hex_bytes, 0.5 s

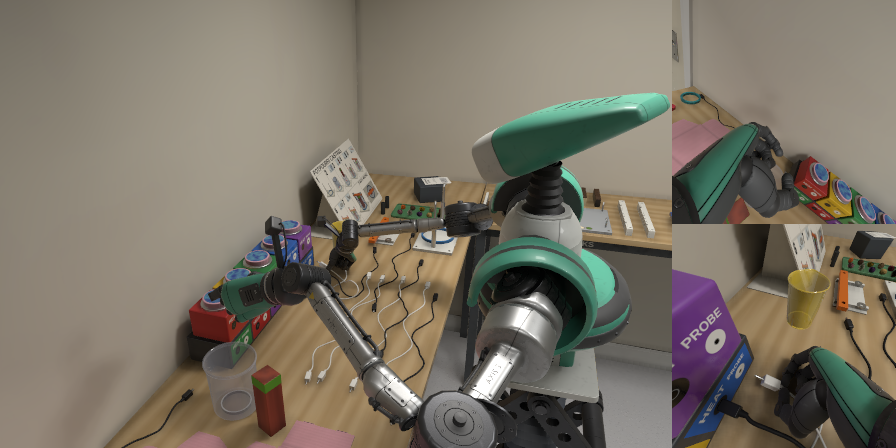R -58 886 1488, -51 86 -4, 35 25 91, 0, tips 18 39 106, 21 54 107, 6 45 62, -10 42 56, -22 42 51. L -208 538 858, -22 46 86, 93 -17 33, 15, tips 18 -26 107, 17 -68 107, 6 -43 74, -10 -40 67, -21 -39 60. Base. Camera 895, -2 43 90, 100 4 0

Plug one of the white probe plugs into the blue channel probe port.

86C7EC8457DF6B68A5FFF800800800800800800800800800800800800800800800800800800800800800D7D800800800800800800800800800800800800800800800800800800
